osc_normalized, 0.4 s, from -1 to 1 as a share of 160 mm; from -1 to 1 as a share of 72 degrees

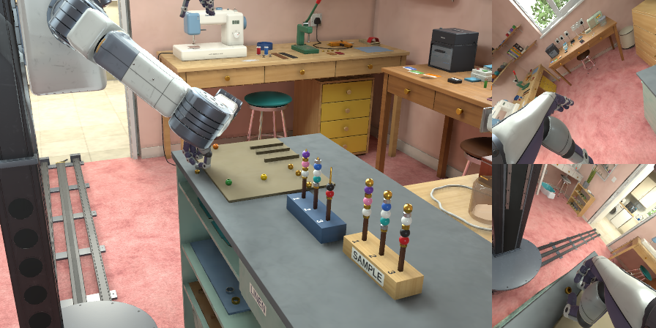R 355 -85 17, 1 0 -100, -39 92 0, 10, tips 17 29 106, 18 65 108, 6 43 74, -10 40 67, -21 39 60. L 500 375 385, 0 0 -100, -96 -29 0, 96, tips 15 12 123, 21 -106 124, 4 -106 125, -13 -107 122, -28 -104 102. Base. Camera -22 -1452 591, 33 87 -37, 93 -36 0

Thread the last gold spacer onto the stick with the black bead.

[-0.002, -0.006, -0.103, 0.000, 0.000, 0.000, 0.78, 0.000, 0.000, 0.000, 0.000, 0.000, 0.000, 0.000, 0.000, 0.000, 0.000, 0.000, 0.000, 0.000, 0.000, 0.000, 0.000, 0.000, 0.000, 0.000, 0.000, 0.000, -1.00, 0.000, 0.000, 0.000, 0.000, 0.000, 0.000, 0.000, 0.000, 0.000, 0.000, 0.000, 0.000, 0.000, 0.000, 0.000, 0.000, 0.000, 0.000]
